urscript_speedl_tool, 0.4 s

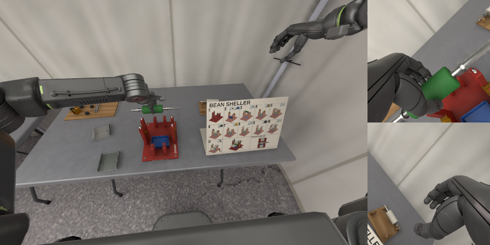R 314 175 441, -13 96 27, -40 -30 87, 35, tips 12 15 105, 18 63 105, 3 63 105, -11 64 102, -23 65 92. L -139 400 419, 1 100 0, 6 0 -100, 32, tips 12 -17 104, 18 -61 105, 3 -62 106, -10 -62 102, -23 -74 92. Base. Camera 1406, 0 77 64, 100 0 0

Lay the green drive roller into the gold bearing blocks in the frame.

speedl(in_tool([-0.001, 0.002, 0.002, 0.00, 0.00, 0.00]), a=5) # right
rq_move(143) # right
set_thumb([0.000, 0.000, 0.000]) # right
set_index([0.000, 0.000, 0.000]) # right
set_middle([0.000, 0.000, 0.000]) # right
set_ring([0.000, 0.000, 0.000]) # right
set_little([0.000, 0.000, 0.000]) # right
speedl(in_tool([0.000, 0.002, 0.170, 0.00, 0.00, 0.00]), a=5) # left
rq_move(201) # left
set_thumb([0.000, 0.000, 0.000]) # left
set_index([0.000, 0.000, 0.000]) # left
set_middle([0.000, 0.000, 0.000]) # left
set_ring([0.000, 0.000, 0.000]) # left
set_little([0.000, 0.000, 0.000]) # left
set_base([-0.001, 0.000, 0.000])
